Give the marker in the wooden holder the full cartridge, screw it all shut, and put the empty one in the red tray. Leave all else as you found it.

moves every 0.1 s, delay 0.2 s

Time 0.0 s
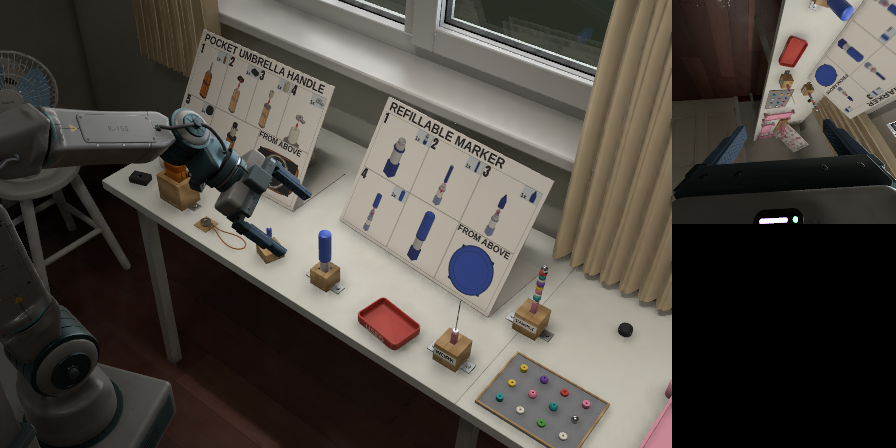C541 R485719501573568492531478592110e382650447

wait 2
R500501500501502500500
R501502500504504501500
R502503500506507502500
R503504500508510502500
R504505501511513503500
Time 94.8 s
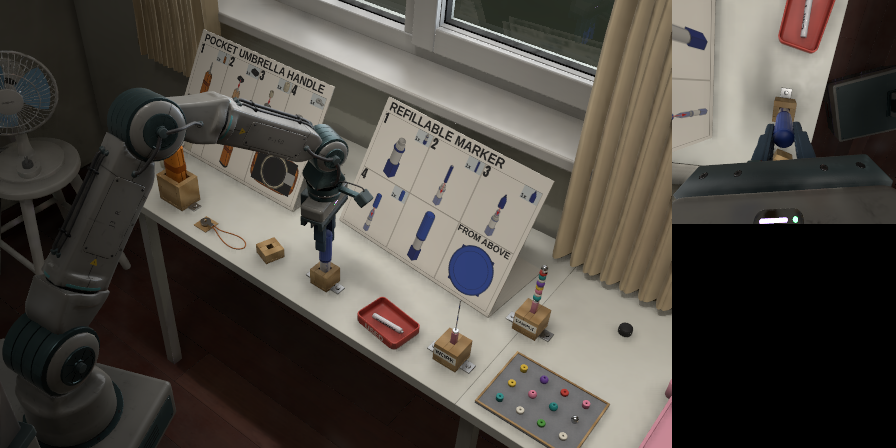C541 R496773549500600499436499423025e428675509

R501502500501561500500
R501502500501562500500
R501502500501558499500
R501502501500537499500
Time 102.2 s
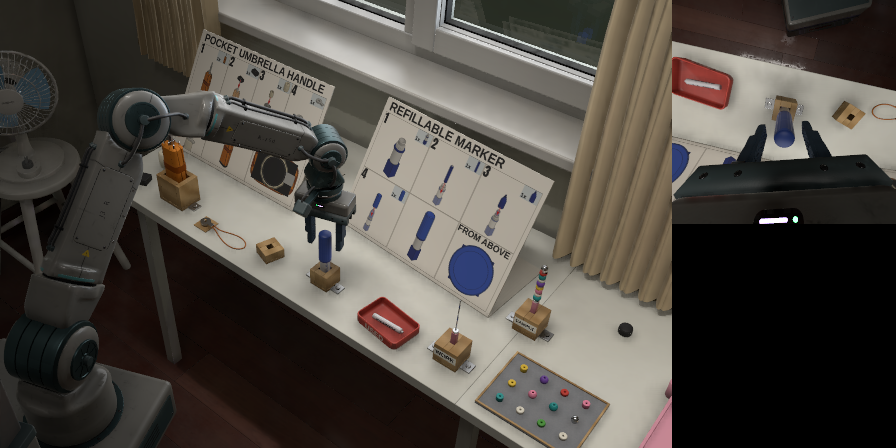C541 R496771549500600500406500533050e421678517

R498468497501469496500
R497470496502469492509
R494473495503470489500
R494475495505471487509
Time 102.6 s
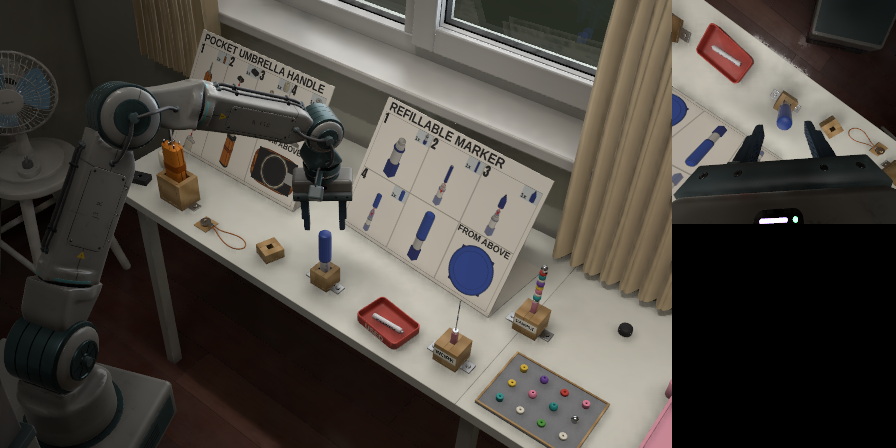C541 R496760548504600502400504496065e420672511

R494476494505472486500
R493476494505473487506
R493480495504476489500
R495484496504481491500
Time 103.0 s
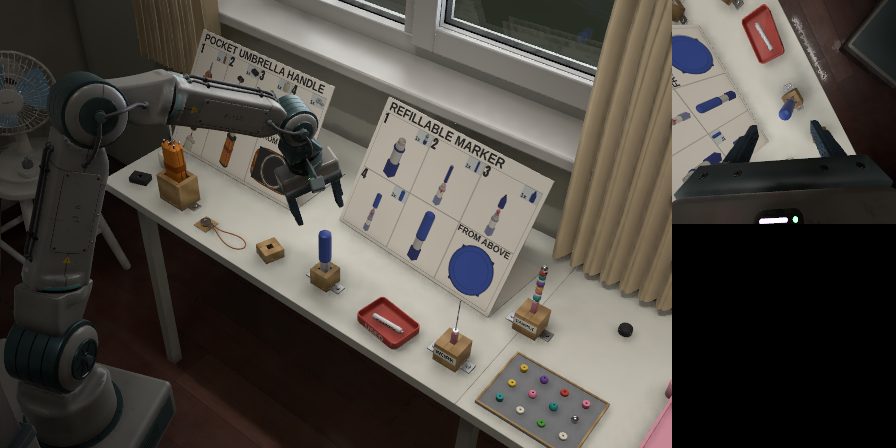C541 R493749546520597513413524457080e412662498

R498491498502489495500
hold
hold
hold
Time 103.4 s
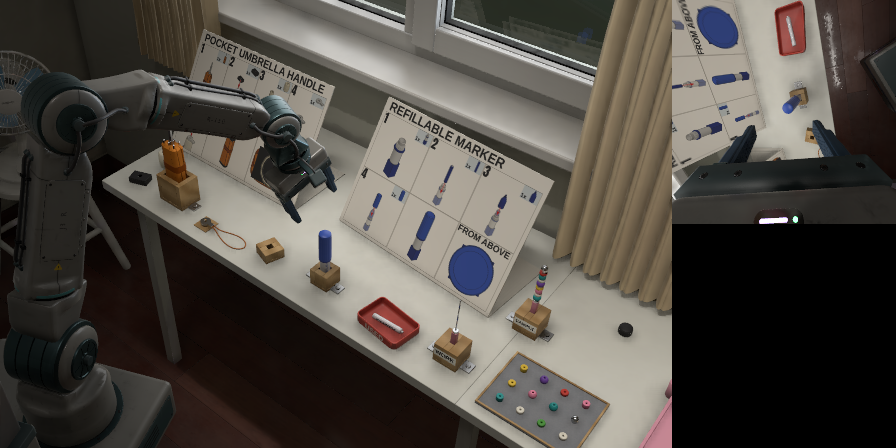C541 R491744545526594523428534440080e408656487

hold
hold
hold
hold
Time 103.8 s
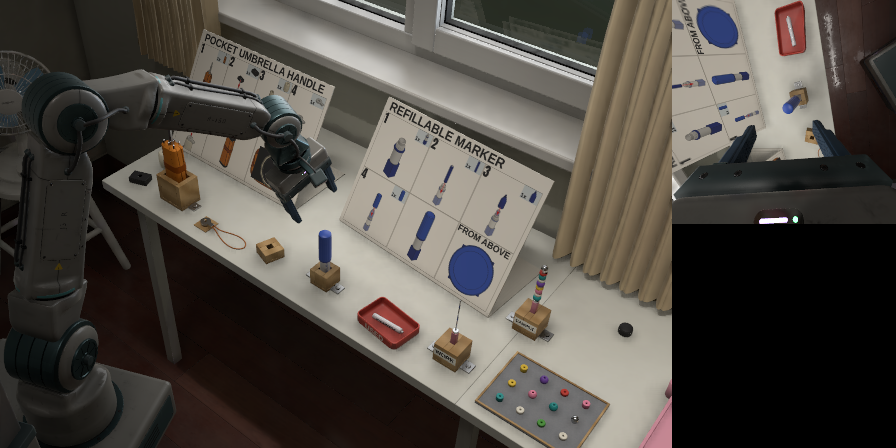C541 R491744545526594522428534440080e408656487

hold
hold
hold
hold
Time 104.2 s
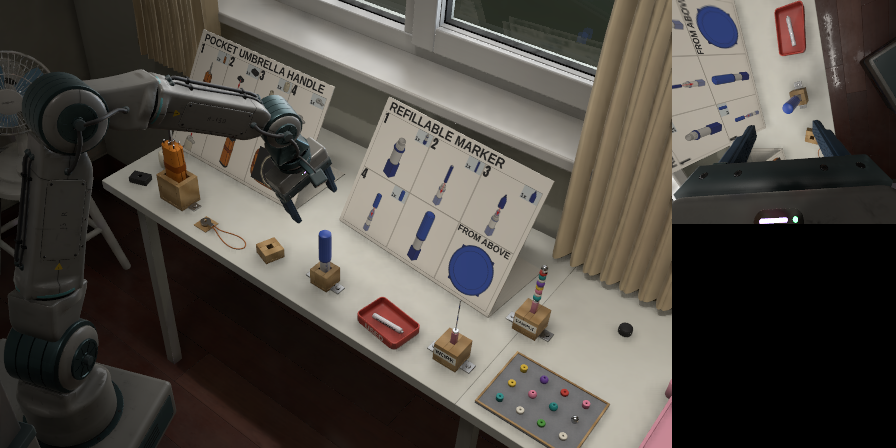C541 R491744545526594522427534440080e408656487

done
